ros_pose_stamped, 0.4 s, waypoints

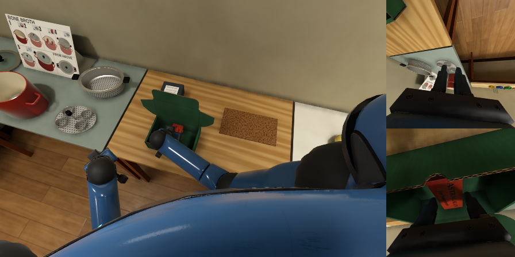R 505 -36 58, 46 -29 -84, 54 84 0, 66. L 409 266 207, 55 32 -77, -50 87 0, 21. Base. Camera 92 -17 895, 44 -12 -89, -27 -96 0
right_pose: {position: {x: 0.5049, y: -0.0356, z: 0.0584}, orientation: {x: 0.267, y: 0.921, z: -0.081, w: 0.272}}
right_gripper: {position: 0.0660}
left_pose: {position: {x: 0.4095, y: 0.2663, z: 0.2073}, orientation: {x: -0.243, y: 0.908, z: 0.089, w: 0.329}}
left_gripper: {position: 0.0206}
base: {forward: 0.0000, left: 0.0000, turn_left: 0.000}

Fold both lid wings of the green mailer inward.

right_pose: {position: {x: 0.4814, y: -0.0359, z: 0.1175}, orientation: {x: 0.234, y: 0.928, z: -0.070, w: 0.283}}
left_pose: {position: {x: 0.4168, y: 0.2569, z: 0.2035}, orientation: {x: -0.219, y: 0.915, z: 0.081, w: 0.329}}
base: {forward: 0.0000, left: 0.0001, turn_left: 0.000}
